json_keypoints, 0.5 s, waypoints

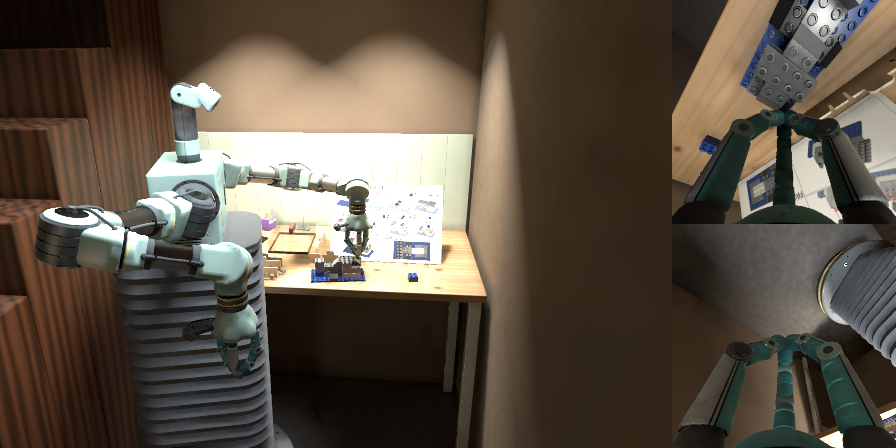R 150 -518 169, 1 -1 -100, 14 99 0, 0, tips 0 -6 146, 7 5 146, -6 5 146. L 535 248 83, 0 0 -100, -85 52 -1, 0, tips 0 6 147, 6 -3 147, -6 -3 147. Base. Camera 226 -1427 810, 13 93 -34, 99 -14 -1
{"right": {"points": [149.1, -517.5, 289.3, 148.5, -528.1, 169.4, 151.2, -508.2, 169.3], "thumb": [0.0, -6.5, 146.1], "index": [7.1, 5.2, 146.1], "middle": [-6.0, 5.1, 146.3]}, "left": {"points": [534.9, 248.1, 202.6, 526.9, 252.9, 82.6, 543.9, 242.4, 82.7], "thumb": [0.0, 6.5, 147.0], "index": [5.7, -3.3, 147.0], "middle": [-6.0, -3.3, 146.8]}, "base": [0.0, 0.0, 0.000]}

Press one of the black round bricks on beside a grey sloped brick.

{"right": {"points": [148.2, -517.5, 289.6, 147.6, -528.2, 169.7, 150.3, -508.4, 169.6], "thumb": [0.0, -2.5, 144.7], "index": [2.3, 4.1, 144.1], "middle": [-1.6, 1.9, 143.8]}, "left": {"points": [534.7, 248.3, 218.6, 520.9, 256.9, 98.6, 549.6, 239.2, 98.7], "thumb": [0.0, -10.4, 137.3], "index": [-16.0, 9.1, 132.0], "middle": [14.8, 8.1, 132.3]}}
